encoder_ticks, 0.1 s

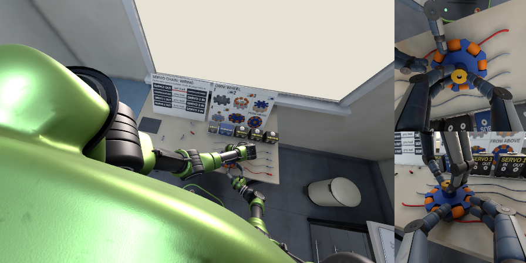R joints 4 -5 46 85 -72 -38, 404 -55 37, 77 56 -32, 60 -80 6, 34, tips 0 -26 146, 12 25 147, -12 25 146. L joints -39 16 56 -31 -97 -51, 436 3 58, -1 -1 -100, 6 100 -1, 19, tips 0 19 145, 12 -18 146, -12 -17 147. Torso joints 833. Base. Camera 85 31 1017, 38 23 -90, 52 -85 0
2096,1986,2568,3018,1224,1611,34,0,-26,146,12,25,147,-12,25,146,1603,2232,2680,1693,949,1469,19,0,19,145,12,-18,146,-12,-17,147,833,0,0,2048

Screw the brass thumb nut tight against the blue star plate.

2093,1986,2567,3015,1230,1612,34,0,-26,146,12,25,147,-12,25,146,1580,2140,2805,1580,1165,1128,4,0,8,141,12,-11,144,-12,-8,144,832,0,0,2048
